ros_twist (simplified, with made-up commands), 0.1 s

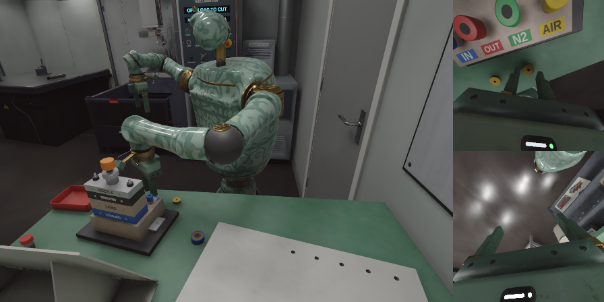R 294 -362 186, 0 0 -100, 0 100 0, 110. L 466 108 42, -1 0 -100, 9 -100 0, 33. Base. Camera 659 780 497, -54 -72 -44, -79 61 -2

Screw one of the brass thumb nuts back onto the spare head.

right_twist: {linear: {x: 0.000, y: 0.000, z: 0.000}, angular: {x: 0.00, y: 0.00, z: 0.00}}
right_gripper: {position: 0.110}
left_twist: {linear: {x: -0.006, y: -0.002, z: -0.077}, angular: {x: -0.02, y: -0.03, z: -0.01}}
left_gripper: {position: 0.033}
cmd_vel: {linear: {x: 0.000, y: 0.000}, angular: {z: 0.00}}
